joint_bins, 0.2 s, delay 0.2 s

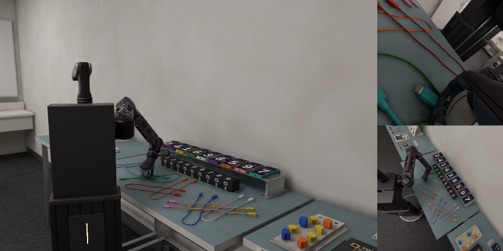R joints 105 2 139 115 -126 -59 136, 254 -298 -2, 0 0 -100, -77 64 0, 0, tips 15 32 89, 16 45 91, 6 37 56, -8 34 51, -18 33 46. Torso joints 649. Base. Camera -1368 -94 569, 95 -25 -17, -25 -97 1

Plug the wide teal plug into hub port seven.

134 124 123 133 125 123 128 0 128 128 128 128 128 128 128 128 128 128 128 128 128 128 128 128 128 128 128
